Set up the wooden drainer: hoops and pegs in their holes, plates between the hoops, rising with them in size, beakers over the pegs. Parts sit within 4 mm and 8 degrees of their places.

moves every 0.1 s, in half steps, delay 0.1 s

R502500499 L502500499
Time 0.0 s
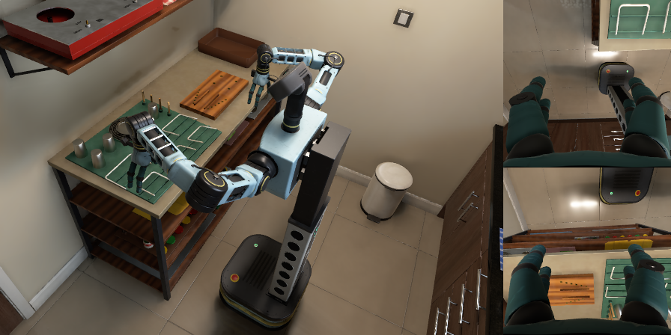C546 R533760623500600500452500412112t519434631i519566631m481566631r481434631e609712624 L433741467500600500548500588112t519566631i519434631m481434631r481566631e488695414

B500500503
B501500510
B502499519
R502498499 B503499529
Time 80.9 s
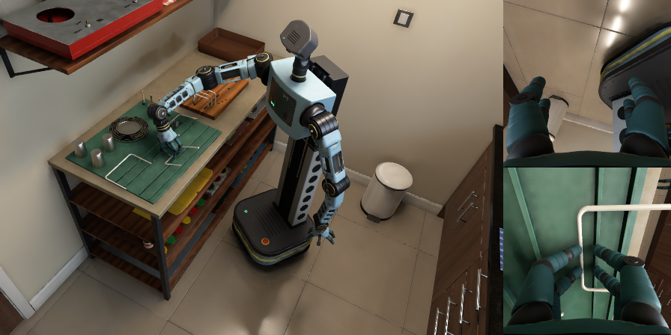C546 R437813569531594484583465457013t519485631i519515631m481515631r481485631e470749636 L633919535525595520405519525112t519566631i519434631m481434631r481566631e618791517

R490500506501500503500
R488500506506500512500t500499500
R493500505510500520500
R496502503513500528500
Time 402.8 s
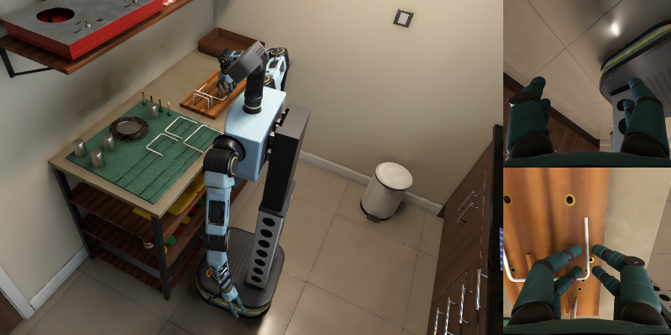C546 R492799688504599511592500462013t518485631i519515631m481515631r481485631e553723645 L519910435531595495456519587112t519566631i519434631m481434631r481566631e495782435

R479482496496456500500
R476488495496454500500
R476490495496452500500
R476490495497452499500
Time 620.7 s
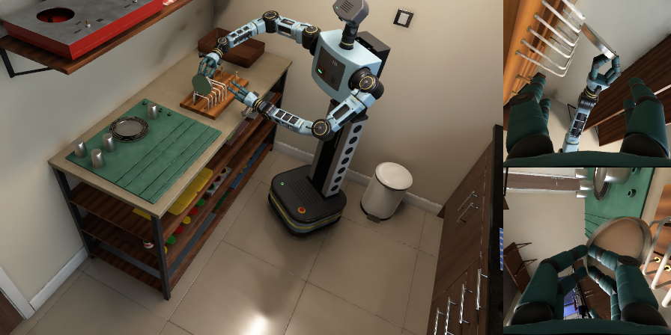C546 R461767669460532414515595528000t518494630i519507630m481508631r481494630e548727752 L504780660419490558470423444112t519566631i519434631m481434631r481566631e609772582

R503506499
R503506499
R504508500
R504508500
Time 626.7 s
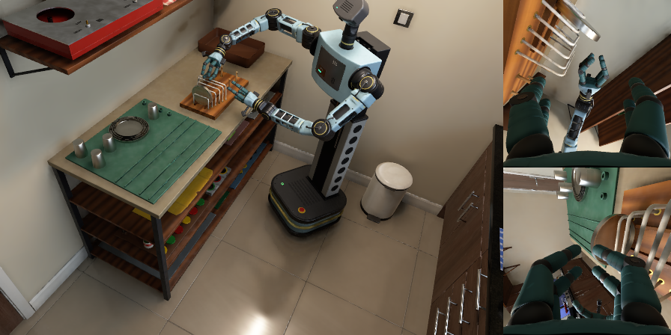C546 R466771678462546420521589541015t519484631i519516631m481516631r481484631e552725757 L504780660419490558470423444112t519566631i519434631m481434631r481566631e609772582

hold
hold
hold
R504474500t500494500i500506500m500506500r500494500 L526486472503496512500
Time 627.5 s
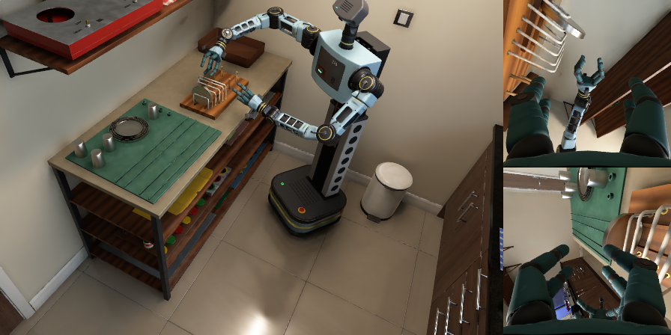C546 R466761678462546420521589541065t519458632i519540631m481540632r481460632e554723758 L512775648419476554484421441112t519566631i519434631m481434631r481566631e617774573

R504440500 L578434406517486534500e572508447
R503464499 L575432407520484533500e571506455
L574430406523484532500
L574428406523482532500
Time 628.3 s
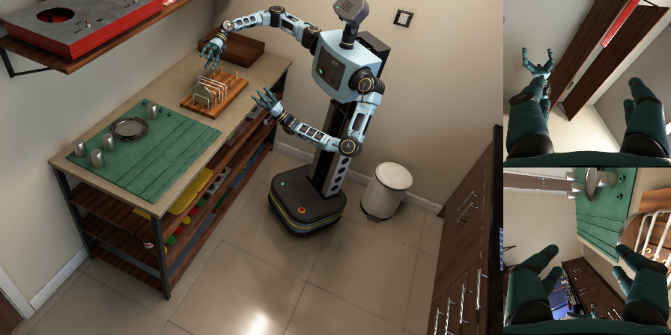C546 R466753678462546420521589541079t519452631i519547631m481547631r481453631e554722759 L535752617425440529521437425112t519566631i519434631m481434631r481566631e640774558

L574428406526482529500
L575432407526482529500
L575432407525482531500
L578434406525482531500
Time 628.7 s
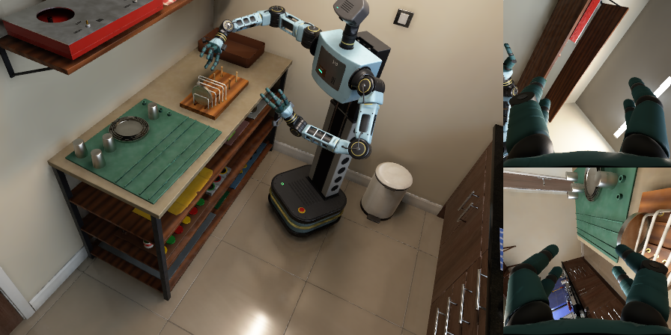C546 R466753678462546420521589541079t519452631i519547631m481547631r481453631e554722759 L549739599434425510539455420112t519566631i519434631m481434631r481566631e649772554

L579436409525482531500
L573444417524482529500
L565454431520486524500
L545470455514490517500
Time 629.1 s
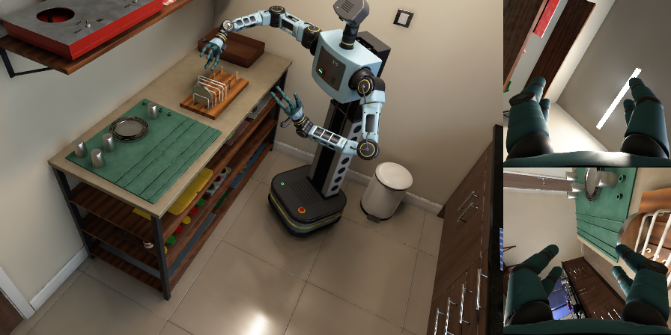C546 R466753678462546420521589541079t519452631i519547631m481547631r481453631e554722759 L560730585445416495552471420112t519566631i519434631m481434631r481566631e656769551

L524484476
hold
hold
L503498497
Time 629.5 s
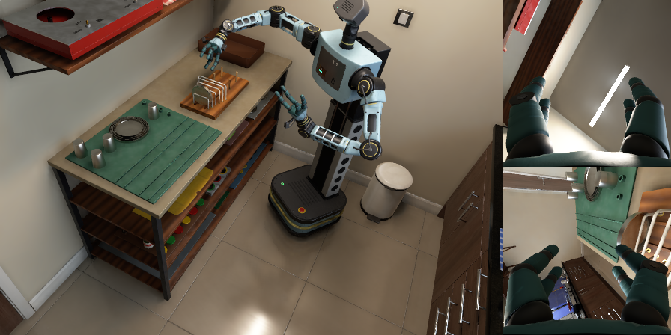C546 R466753678462546420521589541079t519452631i519547631m481547631r481453631e554722759 L561729583448415492554474420112t519566631i519434631m481434631r481566631e657769551

hold
B501501500
B506502500
B512505500
B518508501
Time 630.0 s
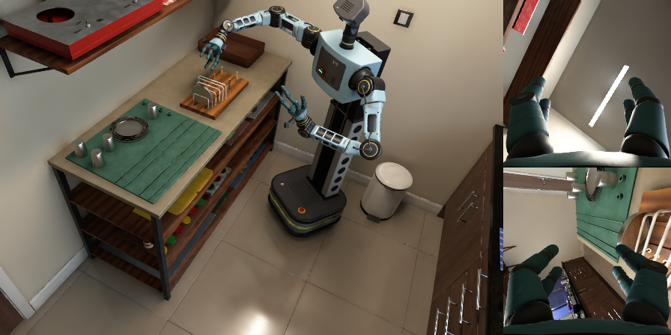C546 R465753677462546420521589541079t519452631i519547631m481547631r481453631e552722756 L561728582448415492554475420112t519566631i519434631m481434631r481566631e655769549

B524511501
B530513501
B535515501
B540517501
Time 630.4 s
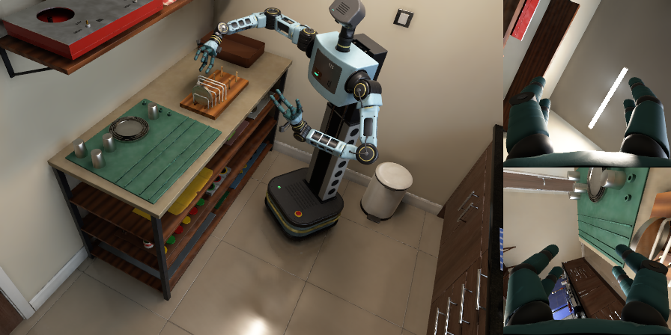C546 R456753665463546420521589541079t519452631i519547631m481547631r481453631e543722745 L552729570448415492554475420112t519566631i519434631m481434631r481566631e647769538

B544520502
B548522502
R503498497 B552523502
B555524502
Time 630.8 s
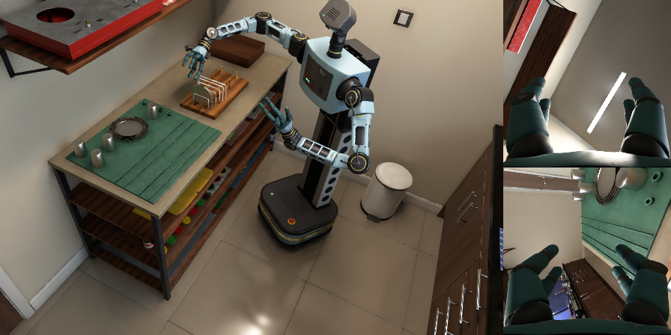C546 R441753646463546419521589541079t519452631i519547631m481547631r481453631e529722727 L538729552448415491555475420112t519566631i519434631m481434631r481566631e634769520

B557525502
B559526502
B560527502
B561527502
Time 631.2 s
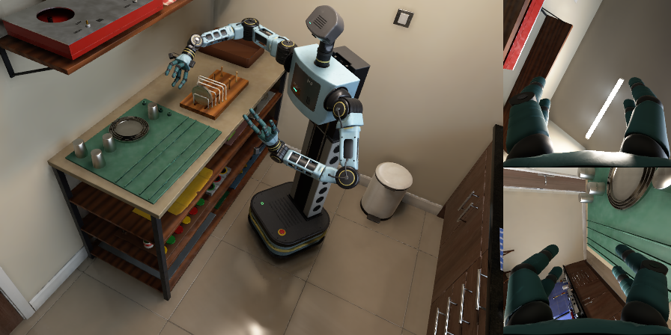C546 R426753626464546419521589541079t519452631i519547631m481547631r481453631e511722704 L523729532448415491555475420112t519566631i519434631m481434631r481566631e617769498

B561527502
B561526502
B559526502
B557525502
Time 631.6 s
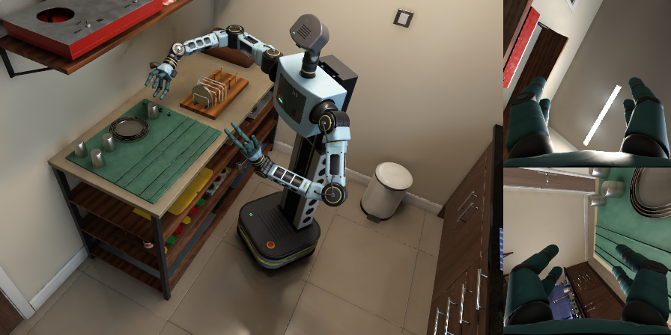C546 R406753598464546419520589542079t519452631i519547631m481547631r481453631e493722681 L503729505448415491556475421112t519566631i519434631m481434631r481566631e600769475

B555524502
B552523502
B548522502
B544519501
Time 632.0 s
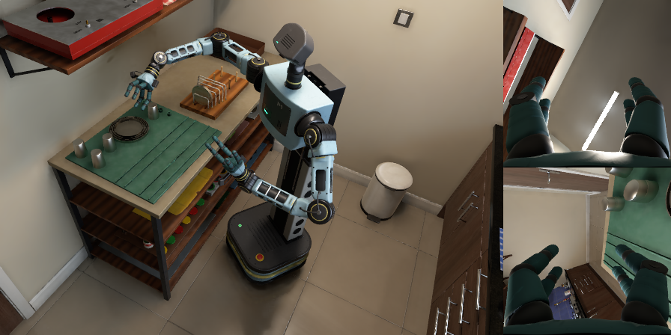C546 R392753580465546419520589542079t519452631i519547631m481547631r481453631e477722660 L490729487448415491556475421112t519566631i519434631m481434631r481566631e586769455

B540517501
B534515501
B529513501
B524510501
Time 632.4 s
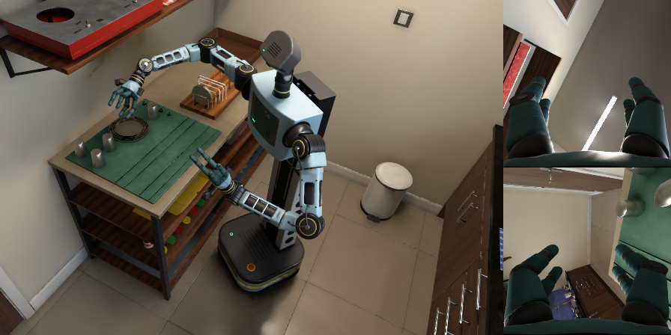C546 R381753563465546419520589542079t519452631i519547631m481547631r481453631e467722647 L479729471448415490556475421112t519566631i519434631m481434631r481566631e576768442

B518508501
B511505501
B505503500
hold
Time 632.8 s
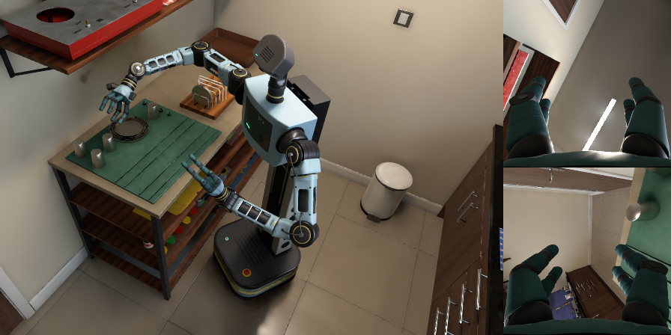C546 R377753558465546419520589542079t519452631i519547631m481547631r481453631e463722642 L475729466448415490556475421112t519566631i519434631m481434631r481566631e572768437

hold
hold
hold
hold
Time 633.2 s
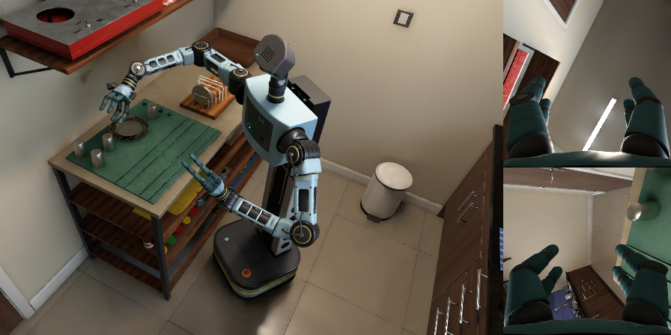C546 R377753558465546419520589542079t519452631i519547631m481547631r481453631e463722641 L476729466448415490556475421112t519566631i519434631m481434631r481566631e572769437

hold
hold
hold
hold
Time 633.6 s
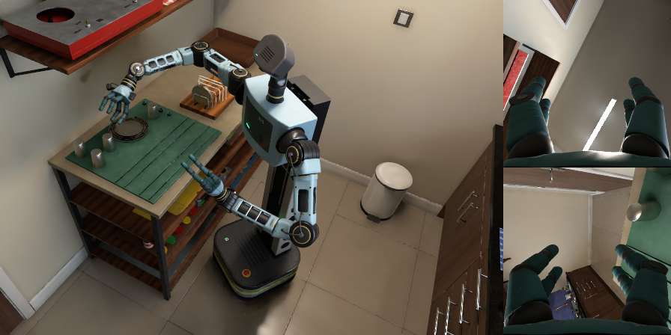C546 R377753558465546419520589542079t519452631i519547631m481547631r481453631e463722641 L476729466448415490556475421112t519566631i519434631m481434631r481566631e572769437

hold
R501508516511500496500
R500520536522500491500
R499530555534502486500
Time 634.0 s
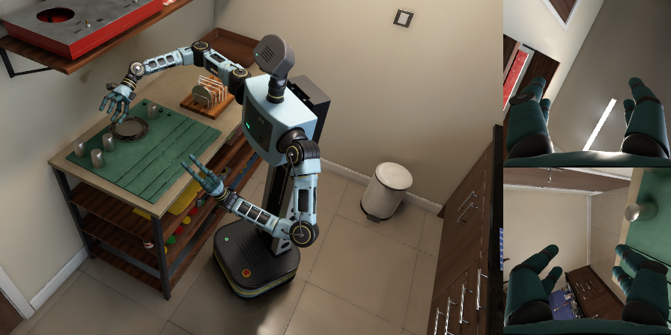C546 R377755562467553422522585548079t519452631i519547631m481547631r481453631e463722641 L476729466448415490556475421112t519566631i519434631m481434631r481566631e572769437

R500536567540502482500
R499540573543504481500
R499542575546504480500
R497542574546502480500
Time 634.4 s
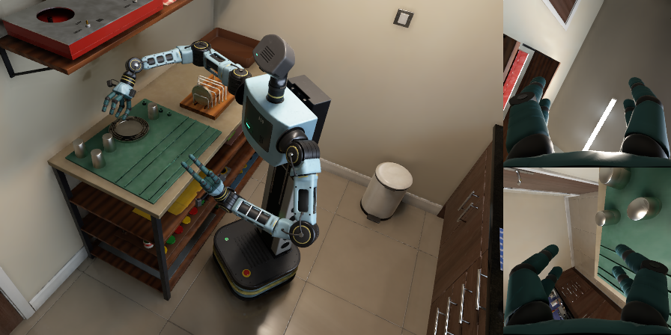C546 R377763574473573437532568566079t519452631i519547631m481547631r481453631e462721641 L476729466448415490556475421112t519566631i519434631m481434631r481566631e572769437

R497542574546502480500
R497542574546502480500
R499542575546502480500
R499542575546502480500
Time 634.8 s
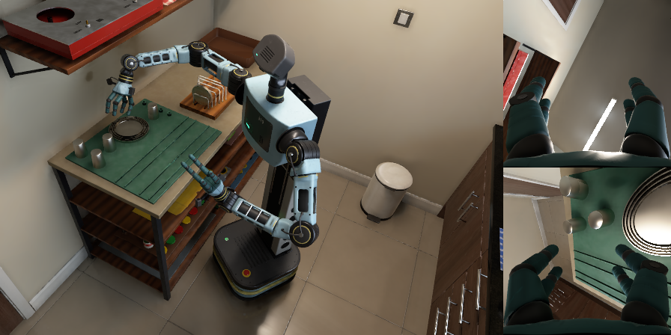C546 R376771587482589458539546580079t519452631i519547631m481547631r481453631e459721637 L476729466448415490556475421112t519566631i519434631m481434631r481566631e572769437

R499544573547502481500
R498544572547502481500
R498544572547502481500
R499546571546502480500
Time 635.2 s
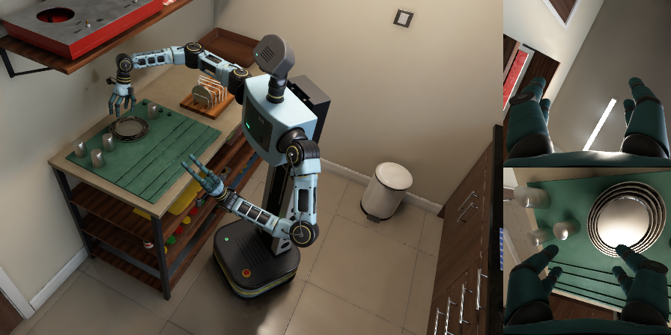C546 R376778600492598482544519588079t519452631i519547631m481547631r481453631e454721632 L476729466448415490556475421112t519566631i519434631m481434631r481566631e572769437

R499548564542502483500
R500558549531502486500
R501564530521500493500
R502560514
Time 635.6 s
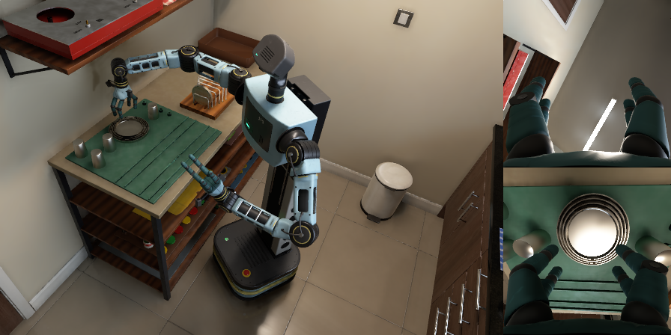C546 R376787607500600498546502589079t519452631i519547631m481547631r481453631e450722627 L476729466448415490556475421112t519566631i519434631m481434631r481566631e572769437

R502548505
R502530501e494502490
hold
hold
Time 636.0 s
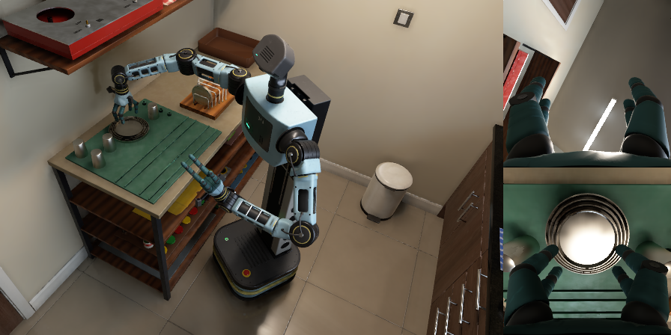C546 R376794608500600500546500589079t519452631i519547631m481547631r481453631e449723625 L476729466448415490556475421112t519566631i519434631m481434631r481566631e572768437

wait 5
R504498500
hold
hold
hold
R504528502
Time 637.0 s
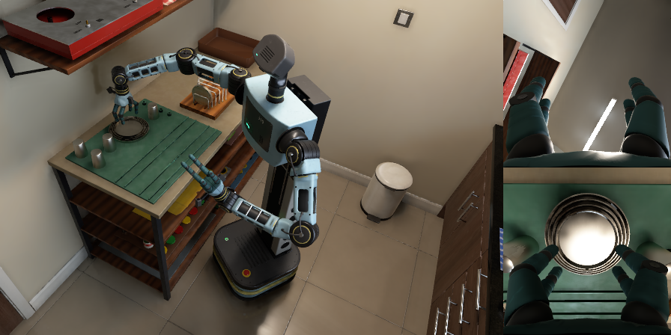C546 R376794608500600500545500589079t519452631i519547631m481547631r481453631e449723625 L476729466448415490556475421112t519566631i519434631m481434631r481566631e572768437

R505556503
R505578503
R504580502
R504564502
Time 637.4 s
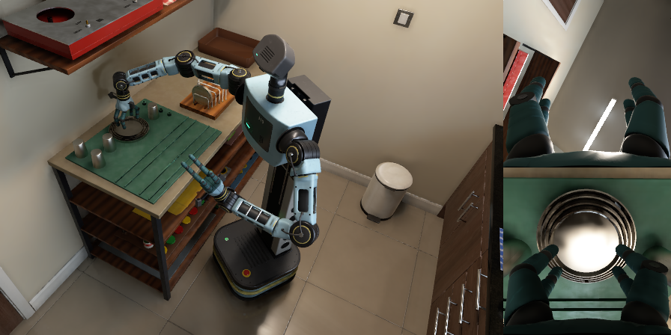C546 R376806609500600500545500589079t519452631i519547631m481547631r481453631e448727623 L476729466448415490556475421112t519566631i519434631m481434631r481566631e572768437

R504544500
R504524500
hold
hold
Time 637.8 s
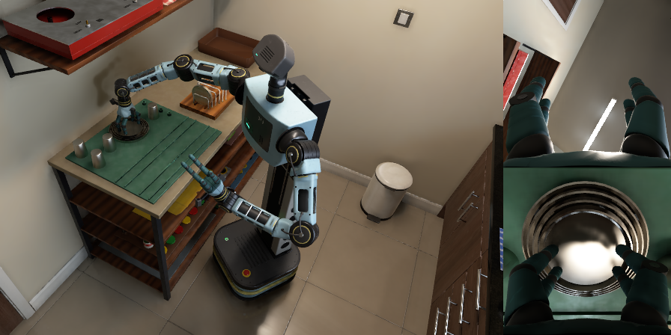C546 R376811609500600500545500589079t519452631i519547631m481547631r481453631e447730621 L476729466448415490556475421112t519566631i519434631m481434631r481566631e572768437

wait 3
R503498499
R503500499
R503502499
hold
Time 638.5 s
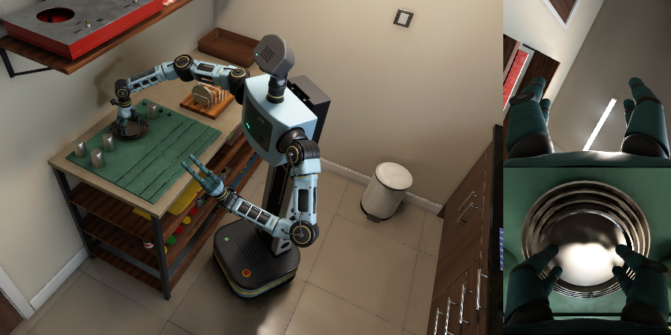C546 R376811609500600500545500589079t519452631i519547631m481547631r481453631e447730621 L476729466448415490556475421112t519566631i519434631m481434631r481566631e572768437

R503502499
R503502499
R503502499
R502504501
R503498499
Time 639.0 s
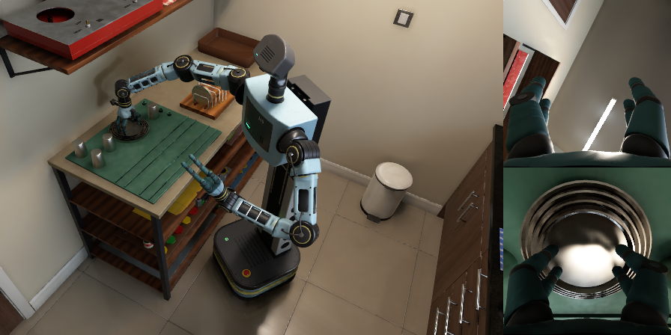C546 R376812609500600500546500589079t519452631i519547631m481547631r481453631e447730621 L476729466448415490556475421112t519566631i519434631m481434631r481566631e572768437

hold
Rt500500499
hold
hold
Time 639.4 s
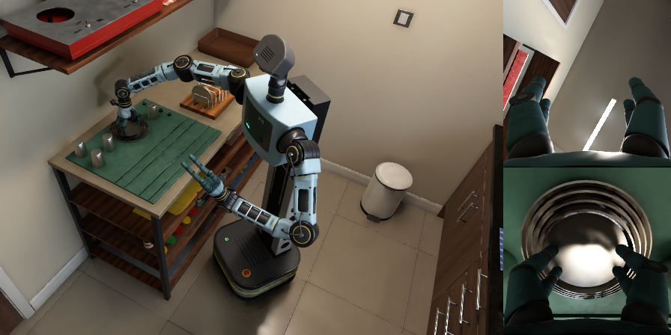C546 R376812609500600500545500589079t519452630i519547631m481547631r481452631e447730621 L476729466448415490556475421112t519566631i519434631m481434631r481566631e572768437

hold
Rt500495501i500506500m500506500r500494500
Rt500491501
Rt500491500r500493499
Rt500494500i500505500m500505500r500495500
Ri500504500m500505500r500496500
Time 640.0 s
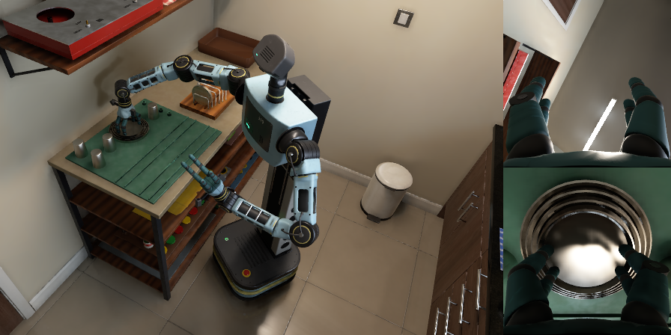C546 R376812609500600500545500589093t519444631i519553631m481553631r481446631e447730621 L476729466448415490556475421112t519566631i519434631m481434631r481566631e572768437

Rt500496500i500504500
R504498502t500494498i500505499m500506499r500497500
Rt500491498i500507499m500508498
Rt500489497i500508499m500510498
Rt500487496i500510498m500512497r500497500
Rt500486495i500513496m500513496r500496500
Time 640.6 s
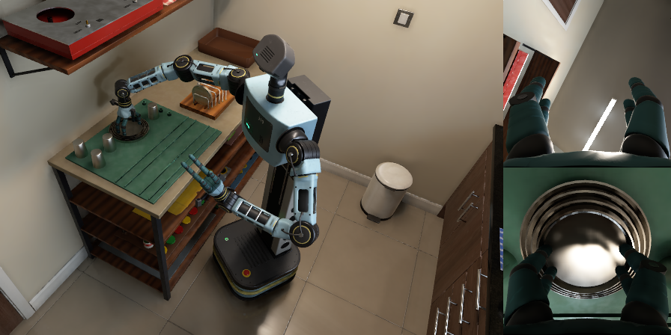C546 R376811609500600500546500589094t518443632i519553632m481552632r481443632e447730621 L476729466448415490556475421112t519566631i519434631m481434631r481566631e572768437

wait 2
R503496499
R503492499t501497499i500508499m500508499r500498499
R503486499t501496498i500510498m500509498r500497497
R503478499t501494497i500512497m500511497r500496497
R503470499t501491496i500513496m500513496r500494497
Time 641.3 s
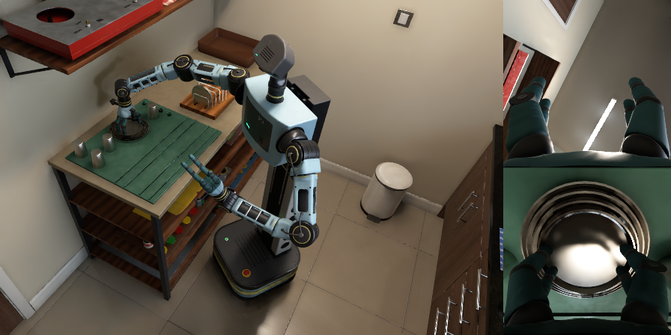C546 R376810609500600500546500589094t519445632i519554632m481554632r481445631e448729622 L475729466448415490556475421112t519566631i519434631m481434631r481566631e572768437

R504462497t501488496i500513496m500513496r500491497
R503460499t501484495i500513496m500513496r500490498
R503462499
R503468499
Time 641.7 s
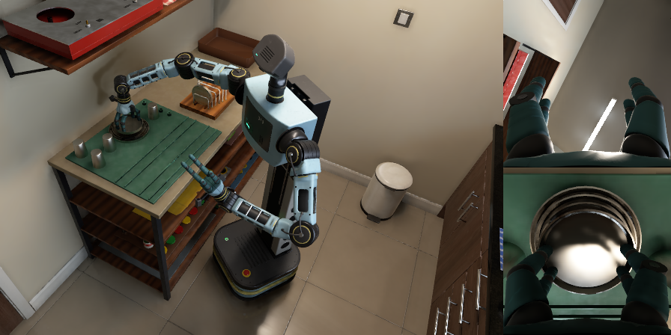C546 R376804609500600500545500589094t519444631i519554632m481553632r481444631e448727623 L476729466448415490556475421112t519566631i519434631m481434631r481566631e572768437

R503476499
R503484499
hold
hold
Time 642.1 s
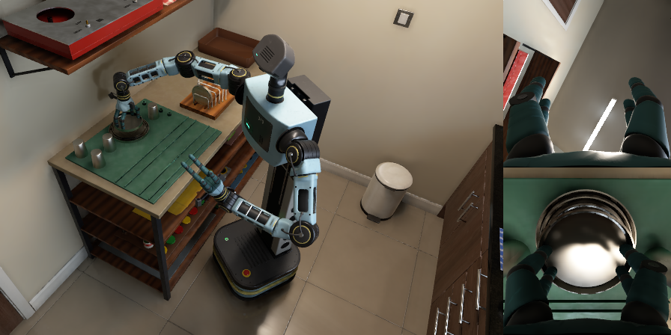C546 R376802609500600500545500589094t519443631i519553632m481553632r481444631e449726624 L476729466448415490556475421112t519566631i519434631m481434631r481566631e572768437

hold
R529496474
R553496448
R577496422
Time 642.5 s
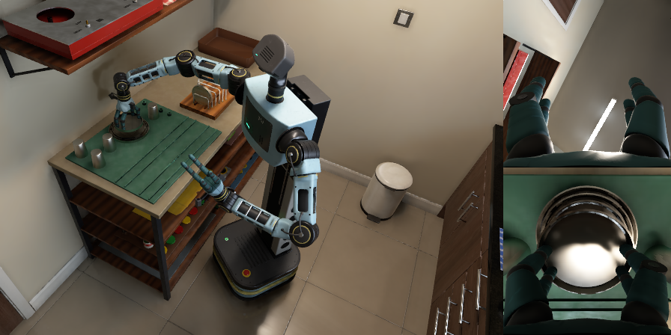C546 R380802604500600501546500589094t519443631i519553632m481553632r481444631e450725626 L475729466448415490556475421112t519566631i519434631m481434631r481566631e572768437

R591496407498502499500
R599496399498502499500
R602496394
R602496394
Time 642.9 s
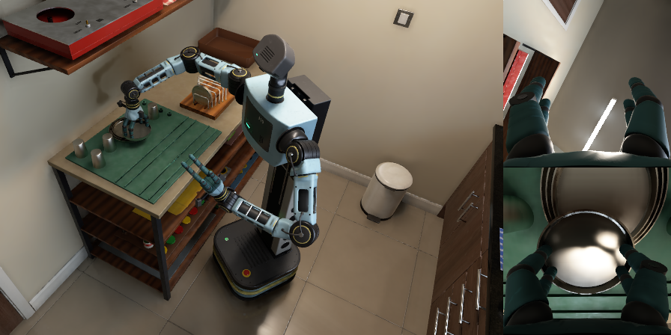C546 R395801587499600500546500589094t519443631i519553632m481553632r481444631e454724632 L476729466448415490556475421112t519566631i519434631m481434631r481566631e572768437

R602496394
R603496395e490496488
R603496395e484494479
R603496395
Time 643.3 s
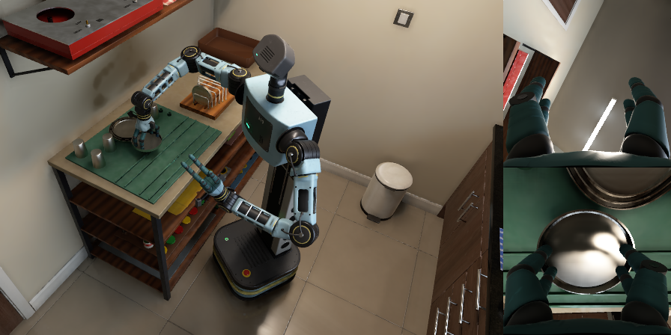C546 R409801572499600500546500589094t519443631i519553632m481553632r481444631e453724631 L476729466448415490556475421112t519566631i519434631m481434631r481566631e572768437

R599500399
R581516417498502499500
R558532442
R534546468
